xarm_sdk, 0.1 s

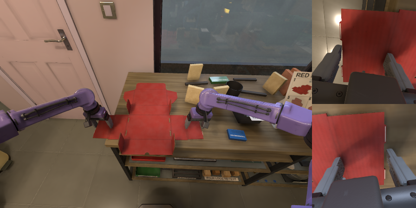R 529 -208 796, 0 8 -100, 6 -99 -8, 81. L 535 288 794, 0 -9 -100, -9 -99 9, 80. Base. Head 0 47. Camera 129 0 1395, 68 0 -73, 0 -100 0
right.set_servo_cartesian([529.3, -208.3, 796.0, -175.4, -0.2, 3.4])
right.set_gripper_position(729)
left.set_servo_cartesian([534.7, 287.5, 794.2, 174.8, -0.4, -5.1])
left.set_gripper_position(722)
base.move(0.0, 0.0, 0.0)
head.move(0.1, 47.0)

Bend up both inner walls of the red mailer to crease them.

right.set_servo_cartesian([528.3, -199.8, 792.9, -175.1, -0.7, 3.2])
right.set_gripper_position(725)
left.set_servo_cartesian([534.7, 280.5, 793.2, 174.9, -1.1, -4.9])
